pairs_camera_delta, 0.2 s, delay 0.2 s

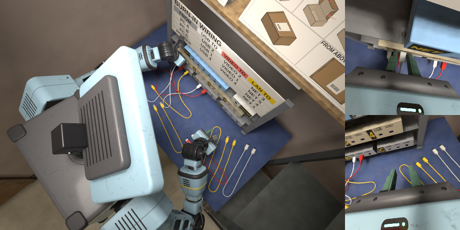R 203 95 1038, 58 -28 77, 66 72 -22, 33. L 51 -307 1161, 38 -7 92, 65 73 -21, 26. Base. Camera 1166, 0 -28 -96

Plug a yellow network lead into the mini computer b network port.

R: position x=-1 y=+1 z=+0 | L: position x=-8 y=+5 z=-9 rotation rx=+0.6 ry=+0.1 rz=+0.0 grip=+4 | base forward=+0 left=+0 turn_left=+0.0
